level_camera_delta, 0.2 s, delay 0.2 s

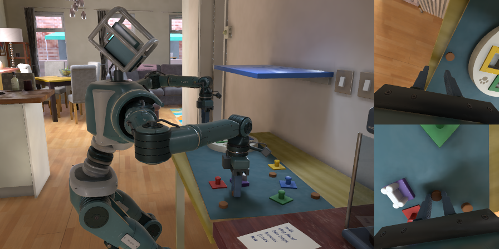R 154 431 870, 0 100 0, 6 0 -100, 24. L 96 378 1559, 0 100 0, 31 0 -95, 38. Base. Camera 459, 0 24 97, 100 0 0

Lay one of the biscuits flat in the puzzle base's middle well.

R500483503500500499496 B500500500
